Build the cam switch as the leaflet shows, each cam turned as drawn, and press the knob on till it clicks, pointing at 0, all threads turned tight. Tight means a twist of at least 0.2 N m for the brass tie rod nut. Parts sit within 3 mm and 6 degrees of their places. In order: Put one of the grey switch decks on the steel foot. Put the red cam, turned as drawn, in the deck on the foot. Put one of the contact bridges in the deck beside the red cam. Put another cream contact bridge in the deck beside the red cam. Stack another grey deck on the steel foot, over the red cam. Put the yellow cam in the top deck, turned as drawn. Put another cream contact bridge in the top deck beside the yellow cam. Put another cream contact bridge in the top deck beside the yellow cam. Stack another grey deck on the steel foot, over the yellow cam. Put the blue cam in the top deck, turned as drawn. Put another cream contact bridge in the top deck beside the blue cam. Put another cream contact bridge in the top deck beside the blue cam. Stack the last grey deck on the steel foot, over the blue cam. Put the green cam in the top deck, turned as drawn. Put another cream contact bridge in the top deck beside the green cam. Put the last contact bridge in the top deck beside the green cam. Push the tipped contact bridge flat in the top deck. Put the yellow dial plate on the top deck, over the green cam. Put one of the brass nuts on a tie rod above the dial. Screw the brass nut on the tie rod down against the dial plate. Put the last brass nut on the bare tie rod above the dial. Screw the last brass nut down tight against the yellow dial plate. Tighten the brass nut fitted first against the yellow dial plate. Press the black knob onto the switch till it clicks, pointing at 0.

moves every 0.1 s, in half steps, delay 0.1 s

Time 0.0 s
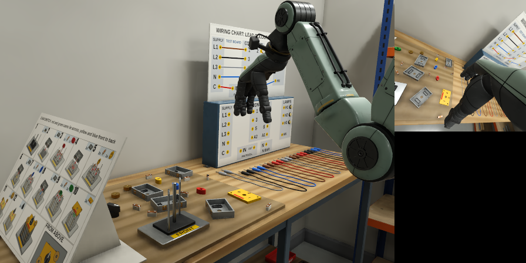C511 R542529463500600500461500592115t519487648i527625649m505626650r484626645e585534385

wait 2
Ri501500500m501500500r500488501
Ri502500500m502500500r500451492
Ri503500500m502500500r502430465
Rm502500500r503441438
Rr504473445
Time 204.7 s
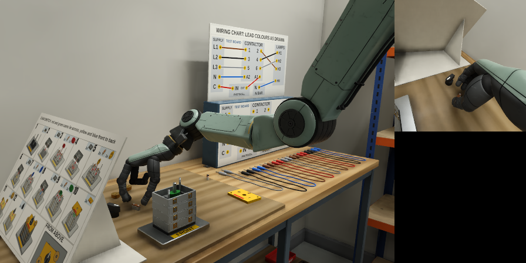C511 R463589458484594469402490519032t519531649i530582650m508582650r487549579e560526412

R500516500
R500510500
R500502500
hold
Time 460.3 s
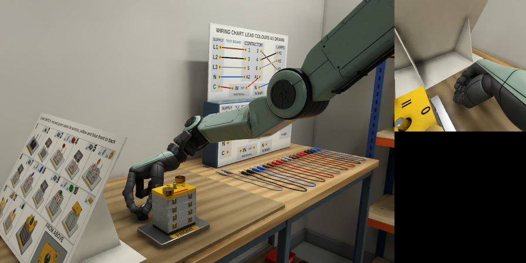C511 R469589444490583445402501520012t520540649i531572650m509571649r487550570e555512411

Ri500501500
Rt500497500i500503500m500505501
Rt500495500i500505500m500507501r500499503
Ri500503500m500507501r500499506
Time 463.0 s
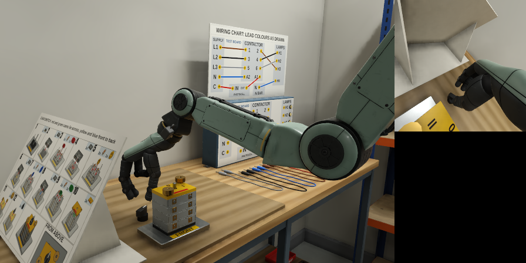C511 R469578443500600498407501537027t519533649i531579650m508579650r487548580e564532384

R498504495516504495500
R499504497511504497500
hold
hold
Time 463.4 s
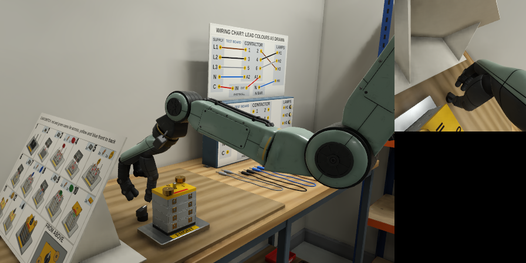C511 R469579442503600508409500541027t519533649i531579650m508579650r487548580e565534379

hold
R501518503498498499500
R503534504
R503538504500498500500
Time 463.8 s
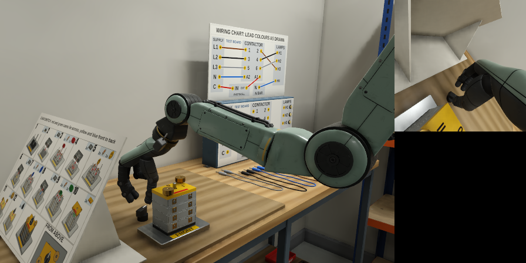C511 R469582443504600508408501540027t519533649i531579650m508579650r487548580e565534379

R503536504
R501530503500498500500
R502522501
R500512500
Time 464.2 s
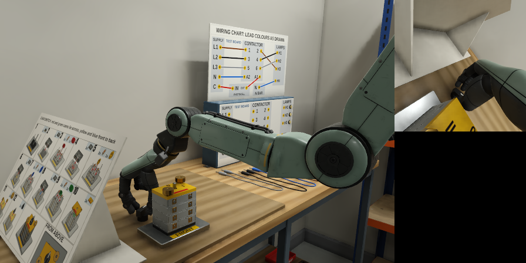C511 R469589443504600508408501539027t519533649i531579650m508579650r487548580e565534380

R500504500
hold
Rt500504500i500496500m500498500
Rt500508500i500493500m500495500
Rm500495500
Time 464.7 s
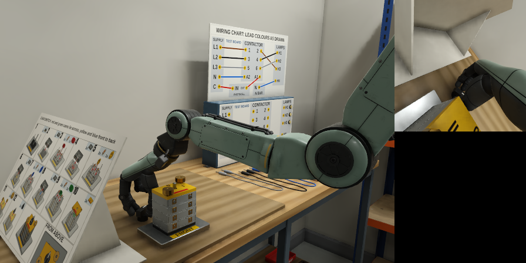C511 R470590443504600508408501539026t519534649i531579650m508579650r487548580e566534380

Rt500507499i500493499m500495499
Rt500505499i500494499m500495499
Rt500502499i500498499m500499499
Rt501509498i499497499m500497499r500500498
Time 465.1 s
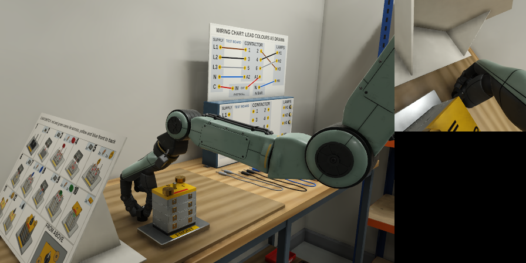C511 R470590443504600508408501539013t519541649i531571650m508574650r487548580e566534380

Rt502516495i498494498m500494497r500500496
R500498500t502520493i498491497m500491496
R500490500m499490496r500500496
R500480500t503518494i499490497m499489496r500500497
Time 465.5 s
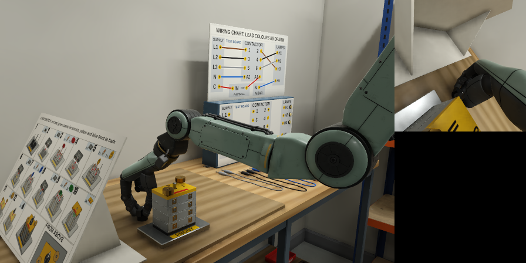C511 R470590443504600508408501539011t519543648i531571650m508575650r487548576e566534380

R500474500m499488495r500500497
R501476498r500501497
R499484497
Rr500501497
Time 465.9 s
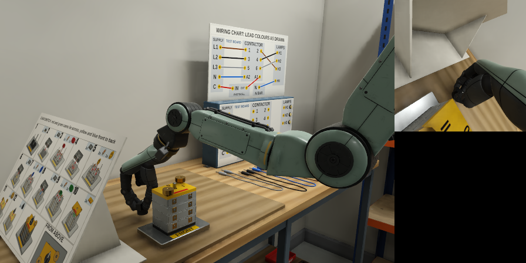C511 R470584443504600508408500539010t519544648i531570650m508575650r487549572e565534380

hold
Rr500501497
R502496501
R503480499500496500500
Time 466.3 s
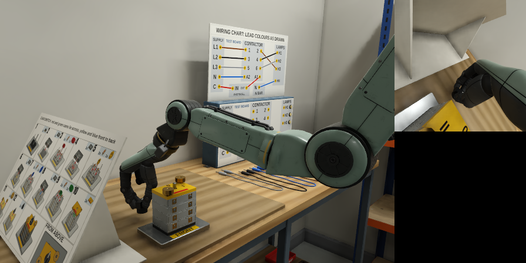C511 R469584443504600508408501539010t519544648i531570650m508575650r487550569e565534380

R506460496500492500500t504517494r500502499
R515444492500482500500
R525436486500472500500
R529438483500464500500
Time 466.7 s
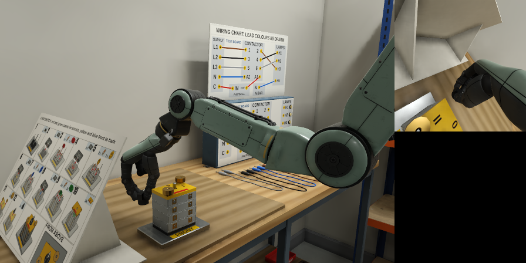C511 R471577442503600508405500532010t519543648i531570650m508574650r487552568e566534380

R531446482500462500500
R530454482500462500500
R531460482498462499500
R531462482498460499500
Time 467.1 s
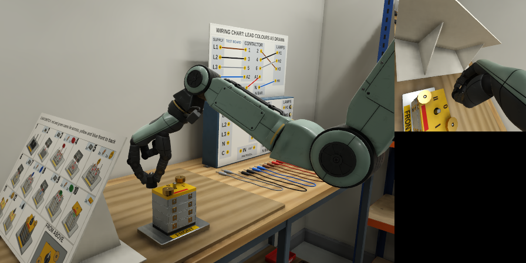C511 R478563438499600510400499502010t519543648i531570650m508574650r487552567e569535382

R531462482498460499500
R531464482498462499500
R531466482498462499500
R530472482498460499500
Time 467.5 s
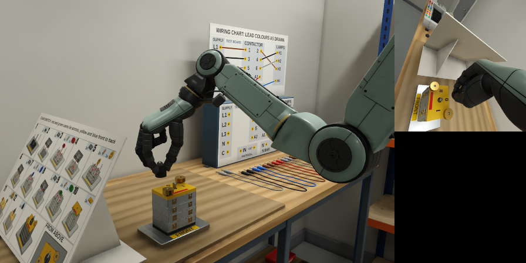C511 R484556434497600509403499476010t519543648i531570650m508574650r487552567e569534385

R530480482499460497500
R529496483499464497500
R525512486498468499500
R518530491498478499500
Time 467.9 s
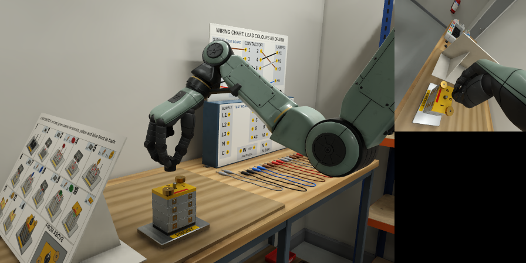C511 R491552430494599508415500447010t519543648i531570650m508574650r487552567e569533388

R509536496500488500500
R504524497
R500508500
hold
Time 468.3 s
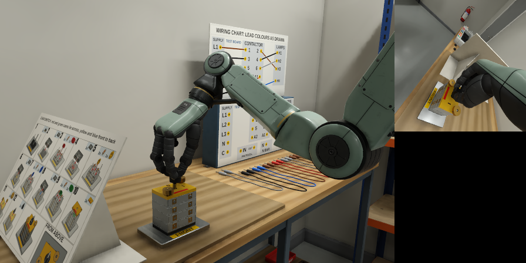C511 R493558429494599508420500440010t519543648i531570650m508574650r487552567e571534387

hold
R500500500499500502500t505517494m499488494
R500500500498500504500
R503500499498500504500
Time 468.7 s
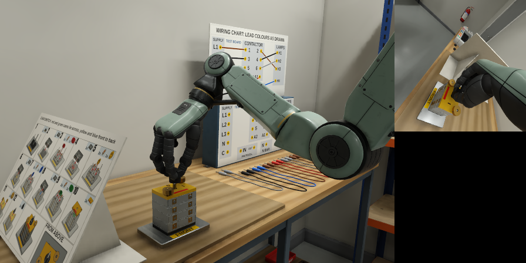C511 R493558429493599507420499440010t520543648i531570650m508574650r487552567e571534387

R503500499498500504500
R502500501498500504500
R502500501498500504500
R502502501500500504500
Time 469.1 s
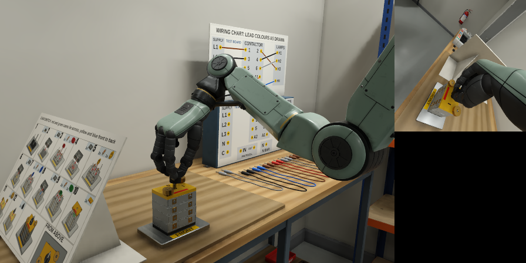C511 R493558429490599506420495440010t520543648i531570650m508574650r487552567e572534387

R502506501
R500508500
R500510500
R500514500
